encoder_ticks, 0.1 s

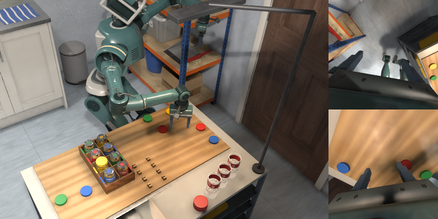R joints 87 69 -89 104 -92 88 -62, 439 -357 110, 1 0 -100, -99 -13 -1, 72. L joints 114 52 -99 98 -74 98 -134, 461 264 252, 0 0 -100, 0 -100 0, 110. Torso joints 330. Base. Camera 558 -1564 1292, -12 74 -67, 98 20 4
3035,2832,1032,3229,1000,3048,1338,72,3344,2643,917,3162,1202,3158,519,110,330,0,0,2048

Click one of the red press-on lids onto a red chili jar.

3026,2706,1037,3135,994,3044,1338,72,3344,2643,918,3162,1203,3158,519,110,330,0,0,2048
